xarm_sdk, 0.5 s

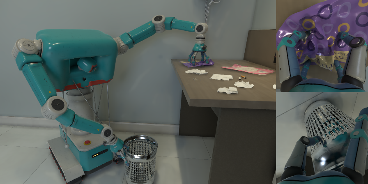R 387 91 205, 18 47 -87, 31 81 50, 17, tips 0 -13 124, 94 0 111, 0 18 124, -95 0 110. L 468 634 712, 0 0 -100, 11 -99 0, 95, tips 0 55 123, 56 0 123, 0 -53 123, -56 0 123. Camera 1132 -400 898, -74 59 -31, 62 78 0
right.set_servo_cartesian([387.3, 90.7, 204.5, 150.0, 0.0, 159.0])
right.set_gripper_position(118)
right.move_thumb(0.0, -13.3, 123.5)
right.move_index(93.8, 0.0, 110.8)
right.move_middle(0.0, 17.5, 123.5)
right.move_ring(-94.9, 0.0, 109.8)
left.set_servo_cartesian([467.7, 634.0, 711.8, -179.9, 0.1, 6.3])
left.set_gripper_position(642)
left.move_thumb(0.0, 55.4, 122.9)
left.move_index(55.7, 0.0, 122.7)
left.move_middle(0.0, -53.2, 122.6)
left.move_ring(-56.5, 0.0, 122.8)

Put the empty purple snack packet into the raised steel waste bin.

right.set_servo_cartesian([387.4, 90.9, 204.4, 150.0, 0.0, 159.0])
right.set_gripper_position(42)
right.move_thumb(0.0, -11.8, 123.7)
right.move_index(96.4, 0.0, 108.2)
right.move_middle(0.0, 6.8, 122.7)
right.move_ring(-96.4, 0.0, 108.4)
left.set_servo_cartesian([466.4, 634.3, 707.1, -180.2, 0.5, 6.3])
left.set_gripper_position(501)
left.move_thumb(0.0, 50.3, 123.9)
left.move_index(54.8, 0.0, 122.7)
left.move_middle(0.0, -44.5, 123.3)
left.move_ring(-56.2, 0.0, 123.0)
